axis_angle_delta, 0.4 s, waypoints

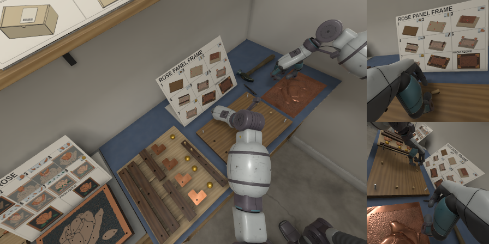R 685 -345 908, 0 0 -100, 52 85 0, 12, tips 25 36 133, 26 81 135, 8 55 93. L 706 0 847, 23 -30 -93, -86 -51 -5, 10, tips 24 -37 133, 26 -80 135, 9 -54 93. Base. Camera 341 328 1607, 52 -16 -84, -52 -84 -16

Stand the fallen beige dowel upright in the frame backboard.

right position: 0.0 0.0 0.0; gripper: 1.2; thumb: 0.0 0.0 0.0; index: 0.0 0.0 0.0; middle: 0.1 0.0 0.0
left position: 0.7 -1.3 -2.6; rotation: 0.65 0.37 0.67 0.7; thumb: 0.0 -0.1 0.0; index: 0.0 0.0 0.0; middle: 0.0 0.0 0.0
base: 0.0 0.0 0.0
